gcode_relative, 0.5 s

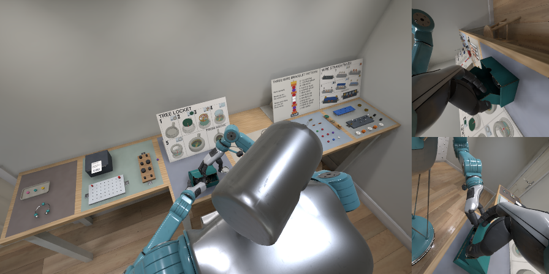R 406 -27 155, -18 1 -98, 5 100 0, 61, tips 15 9 125, 21 84 125, 4 85 125. L 428 62 95, 87 -2 -50, 4 100 2, 24, tips 15 -25 124, 22 -62 126, 4 -66 125. Base. Camera -36 188 966, 61 -25 -75, -38 -93 0

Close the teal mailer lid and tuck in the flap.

T1 M100 (middle) -1.0 -0.3 0.9
T2 G91 G1 X-25.6 Y56.4 Z16.8 A0.2 B3.6 C0.5 S60.0
T2 M100 (thumb) -0.3 10.3 0.2
T2 M100 (index) -0.2 -13.5 -0.2
T2 M100 (middle) -0.1 -12.0 0.1
